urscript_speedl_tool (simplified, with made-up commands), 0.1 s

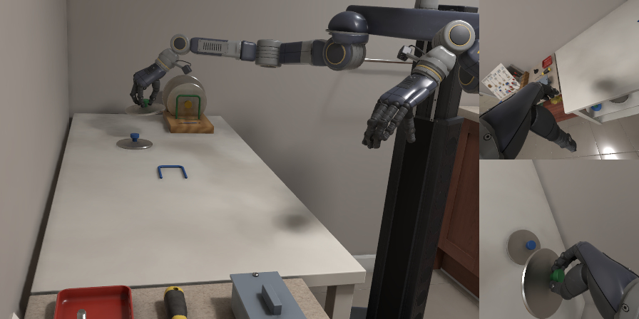R -306 356 1767, -19 94 30, -78 4 -62, 19, tips 15 22 124, 24 53 125, 6 58 125, -10 43 56, -22 42 51. L 333 250 1046, 0 100 0, 89 0 45, 96, tips 15 12 123, 21 -106 124, 4 -106 125, -13 -107 122, -28 -104 102. Base. Camera 487, 2 29 96, 100 -7 0

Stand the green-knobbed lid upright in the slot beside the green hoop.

right: speedl(in_tool([-0.006, -0.093, 0.016, 0.42, -0.10, -0.70]), a=5)
right: rq_move(245)
right: set_thumb([0.000, 0.000, 0.000])
right: set_index([0.000, 0.000, 0.000])
right: set_middle([0.000, 0.000, 0.000])
right: set_ring([0.000, 0.000, 0.000])
right: set_little([0.000, 0.000, 0.000])
left: speedl(in_tool([0.000, 0.000, 0.000, 0.00, 0.00, 0.00]), a=5)
left: rq_move(0)
left: set_thumb([0.000, 0.000, 0.000])
left: set_index([0.000, 0.000, 0.000])
left: set_middle([0.000, 0.000, 0.000])
left: set_ring([0.000, 0.000, 0.000])
left: set_little([0.000, 0.000, 0.000])
set_base([0.000, 0.000, 0.00])
